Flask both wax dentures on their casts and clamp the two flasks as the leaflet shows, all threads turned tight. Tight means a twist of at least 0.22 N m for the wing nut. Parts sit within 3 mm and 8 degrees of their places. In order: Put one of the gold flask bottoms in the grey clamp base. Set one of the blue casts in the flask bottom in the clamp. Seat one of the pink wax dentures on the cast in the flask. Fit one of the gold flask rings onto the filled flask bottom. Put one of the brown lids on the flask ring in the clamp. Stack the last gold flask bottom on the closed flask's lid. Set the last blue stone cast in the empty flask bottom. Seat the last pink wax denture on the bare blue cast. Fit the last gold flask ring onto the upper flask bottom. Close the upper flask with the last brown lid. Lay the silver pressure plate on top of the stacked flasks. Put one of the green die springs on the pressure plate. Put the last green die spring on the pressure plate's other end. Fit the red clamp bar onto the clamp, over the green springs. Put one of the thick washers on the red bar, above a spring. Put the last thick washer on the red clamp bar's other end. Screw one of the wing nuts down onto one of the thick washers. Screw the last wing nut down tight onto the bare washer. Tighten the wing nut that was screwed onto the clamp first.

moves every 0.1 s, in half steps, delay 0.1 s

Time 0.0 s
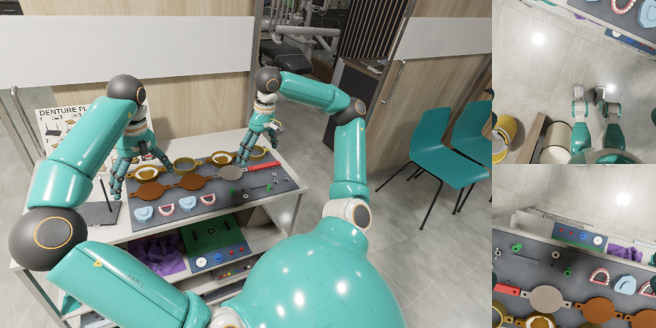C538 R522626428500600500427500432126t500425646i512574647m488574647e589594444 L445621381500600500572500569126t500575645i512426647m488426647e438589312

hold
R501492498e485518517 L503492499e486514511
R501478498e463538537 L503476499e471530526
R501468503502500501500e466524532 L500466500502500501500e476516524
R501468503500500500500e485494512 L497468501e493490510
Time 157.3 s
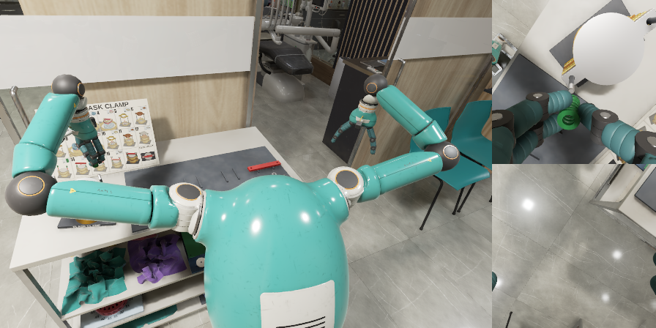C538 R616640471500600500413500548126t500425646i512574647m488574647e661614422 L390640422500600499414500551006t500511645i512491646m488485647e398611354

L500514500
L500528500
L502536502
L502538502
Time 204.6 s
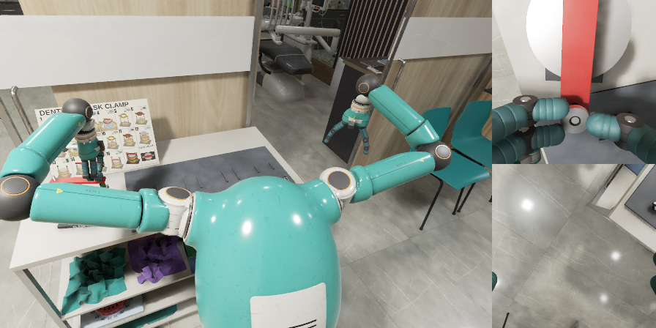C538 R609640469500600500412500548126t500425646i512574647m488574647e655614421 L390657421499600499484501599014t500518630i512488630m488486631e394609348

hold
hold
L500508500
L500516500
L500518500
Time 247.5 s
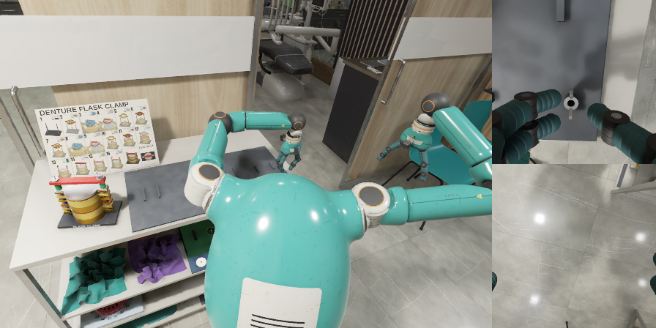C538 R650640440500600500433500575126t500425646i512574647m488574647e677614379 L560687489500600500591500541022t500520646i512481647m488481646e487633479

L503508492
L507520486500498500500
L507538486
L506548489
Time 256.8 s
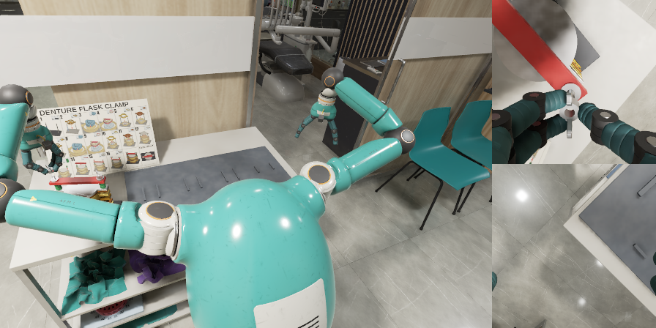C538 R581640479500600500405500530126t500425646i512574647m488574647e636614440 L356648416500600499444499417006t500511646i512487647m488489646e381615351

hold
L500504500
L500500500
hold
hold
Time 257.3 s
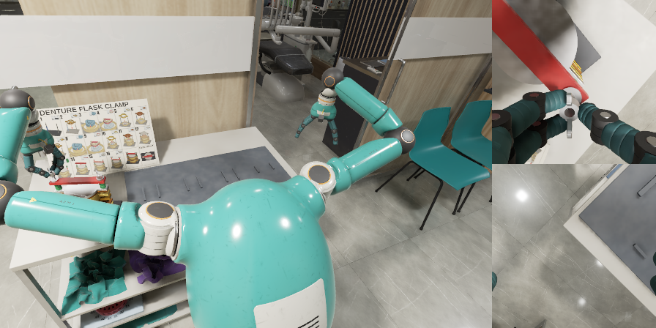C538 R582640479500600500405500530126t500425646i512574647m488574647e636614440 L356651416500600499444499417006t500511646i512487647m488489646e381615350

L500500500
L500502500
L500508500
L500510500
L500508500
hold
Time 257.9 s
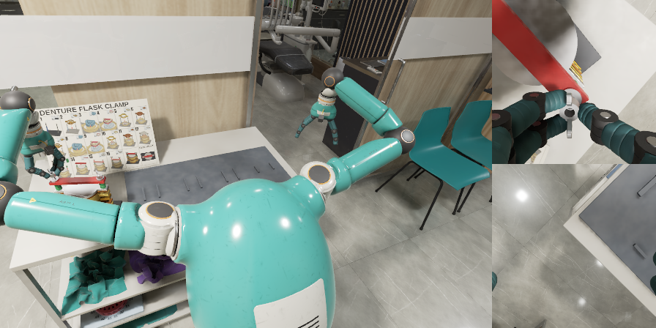C538 R582640479500600500405500530126t500425646i512574647m488574647e636614440 L356652416500600499444499417006t500511646i512487647m488489646e381616350

L500500500
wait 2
L500504500
L500508500
L500510500
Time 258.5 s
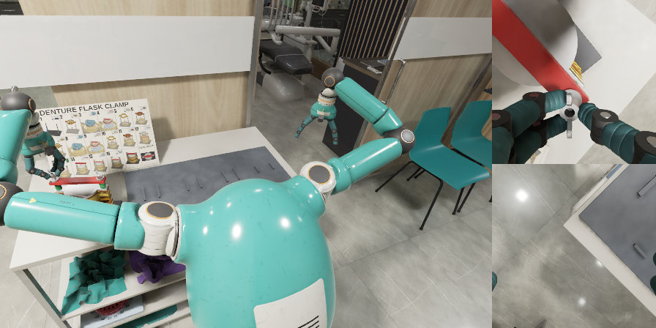C538 R582640479500600500405500530126t500425646i512574647m488574647e636614440 L356653416500600499444499417006t500511646i512487647m488489646e381616349

L500508500500506500500
L500504502502540500500
L497502504500574500500t500490496i500509497m500508497
L497502504500594500500t500488495i500511496
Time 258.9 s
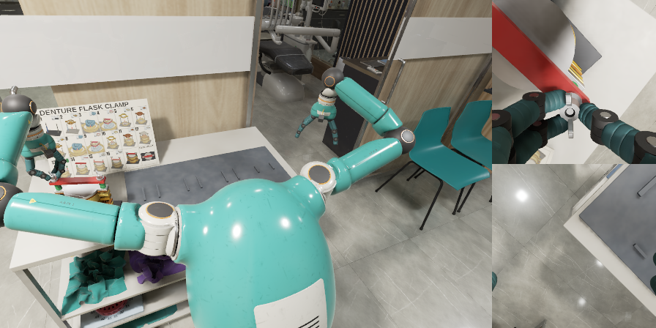C538 R582640479500600500405500530126t500425646i512574647m488574647e636614440 L356654416500600500434500425006t500511646i512487647m488490646e381616349

L499502504500596500500t500487494i500512495m500508496
L500500502500562502500
Lt500489495i500510496m500506497
Lt500491496i500509496m500504498
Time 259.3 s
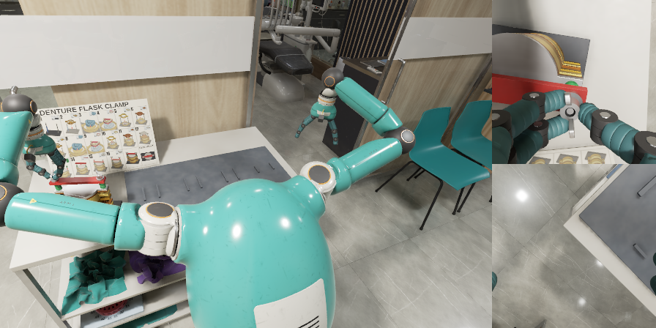C538 R582640479500600500405500530126t500425646i512574647m488574647e636614440 L356654416500600499403499476005t500511646i512487647m488490646e381616350

L500500500500500500500
Lt500493498i500507498m500504499
Lt500498499i500503499m500501499
L502500498t500501500i500499500m500499500
L506498501t500502500i500498500m500498500
L508496503t500503499i500497500m500497500
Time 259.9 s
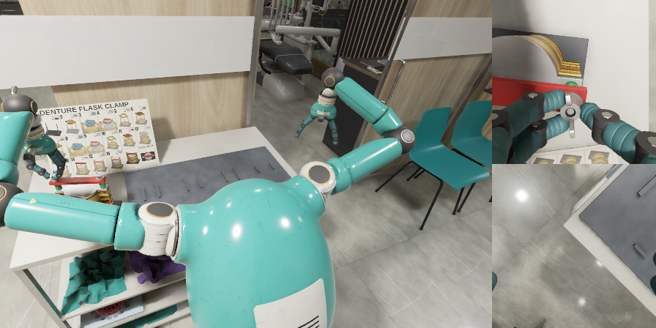C538 R581640479500600500405500530126t500425646i512574647m488574647e636614440 L356654416499600499403499477009t500513646i512486647m488489646e381616350

L511494506t500503499i500495500m500496500
L511494508t500512499i500489500m500488501
L510494512t500516499i500487500m500485501
L510496514t500515498
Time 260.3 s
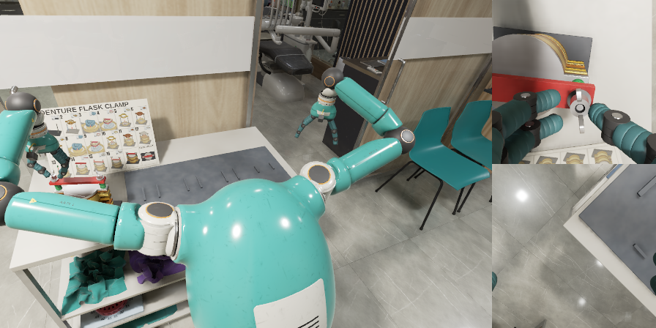C538 R581640479500600500405500530126t500425646i512574647m488574647e636614440 L358653418499600499403499478027t500523646i512478647m488481646e381616350

L511498518500502500500t500506500i500495500
L517500521t500499500
L526502516500502500500
L531500507e503492496
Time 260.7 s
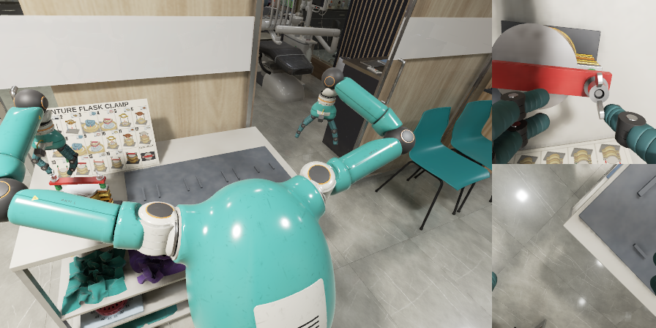C538 R581640479500600500405500530126t500425646i512574647m488574647e636614440 L361653421499600499402499478045t500533646i512471647m488472647e381617353

L531500495500502498500t500496500
L529500484t500495500
L520502473500502500500
L510502463t500494499
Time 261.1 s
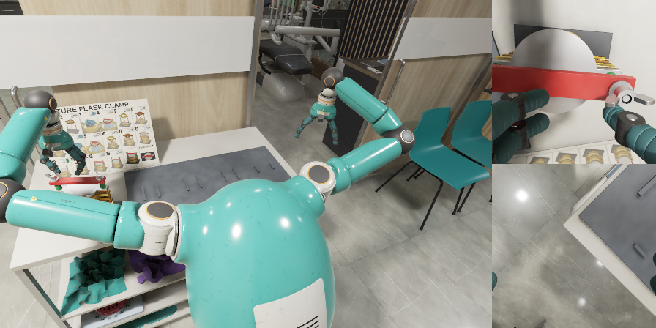C538 R582640479500600500405500530126t500425646i512574647m488574647e636614440 L368653421499600500402499481043t500532646i512471647m488471647e381615351

L493500463
L480500469498502498500
L471502479t500502501
L467504489t500504501
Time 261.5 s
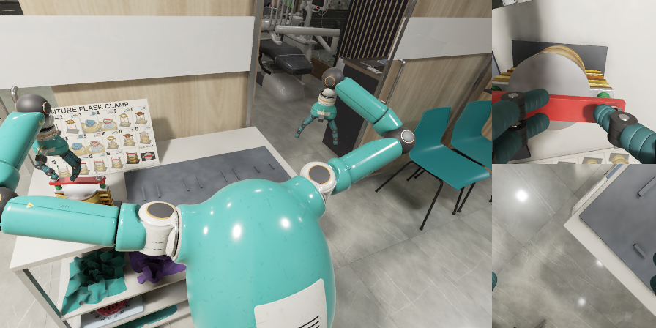C538 R582640479500600500405500530126t500425646i512574647m488574647e636614440 L366652414500600500402500482036t500525644i512471647m488471647e382615345

L467504501500500500500t500506501
L469502516500502500500t500507501
L478502527t500508501
L491502533500502502500t500507501
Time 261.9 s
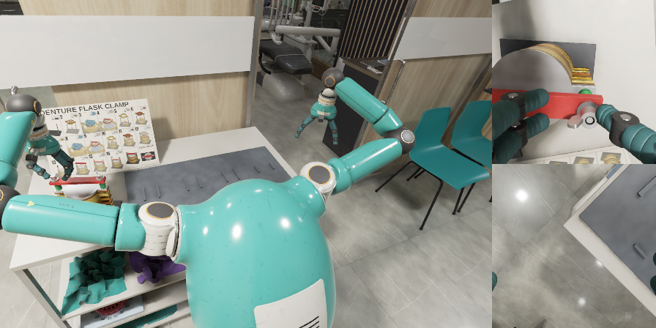C538 R582640479500600500405500530126t500425646i512574647m488574647e635614440 L360653415500600499401500483040t500528645i512471647m488472647e382615347

L505500531
L518500527500504500500
L526500516t500499500
L531500507t500497500
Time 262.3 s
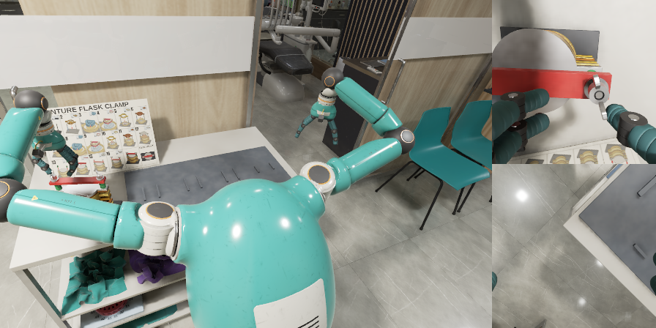C538 R581640479500600500405500530126t500425646i512574647m488574647e635614440 L362653421500600499401500485047t500535646i512471647m488472647e381616353

L531500493500502500500t500496500
L527500482t500494499
L517502470500502500500t500493499
L506502460t500493499
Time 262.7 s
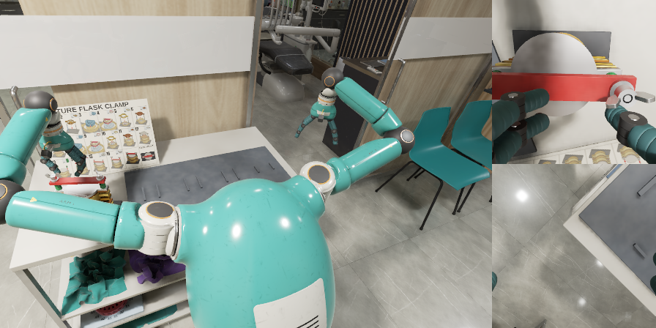C538 R582640479500600500405500531126t500425646i512574647m488574647e636614440 L368653420499600500401499487046t500534646i512471647m488471647e381616351

L491500462500500498500
L478500470t500498500
L468502481498500500500
L465504493t500503501
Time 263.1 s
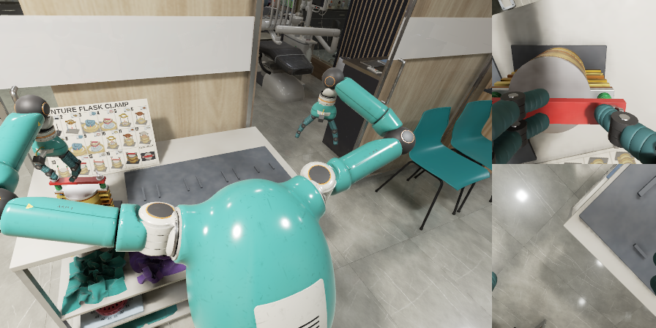C538 R582640479500600500405500530126t500425646i512574647m488574647e636614440 L366653413500600500401500488037t500525645i512471647m488471647e382615344

L467504505500502500500t500505501
L471502516500502500500t500506501
L480502527t500507501
L493502533500502500500t500507501
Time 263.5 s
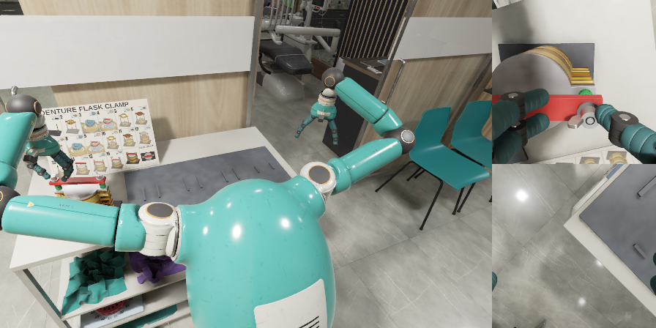C538 R582640479500600500405500530126t500425646i512574647m488574647e635614440 L360653415500600499401500489039t500527645i512471647m488471647e382616346

L507500531
L518500527500502502500
L528500516
L532500505500504500500t500498500
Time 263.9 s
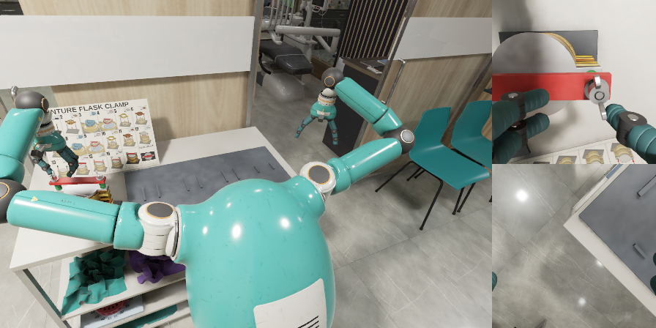C538 R581640479500600500405500530126t500425646i512574647m488574647e635614440 L362653421499600499400499490046t500535646i512471647m488471647e381617352

L530500490t500496499
L525500480t500494499
L515500468500502500500t500493499
L502502460t500493499
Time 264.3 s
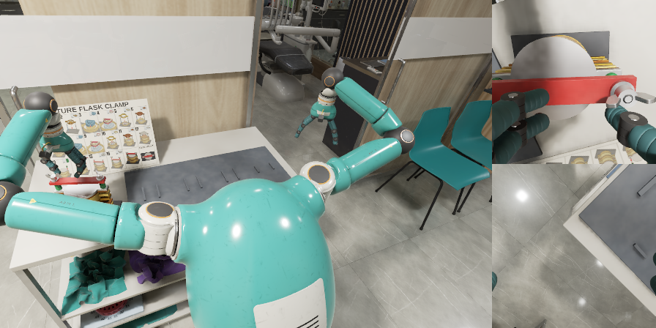C538 R582640479500600500405500531126t500425646i512574647m488574647e636614440 L368653420499600500400499493045t500534646i512471647m488471647e381616350

L487500464500500498500
L476502470
L468502483498500500500
L464502495t500503501
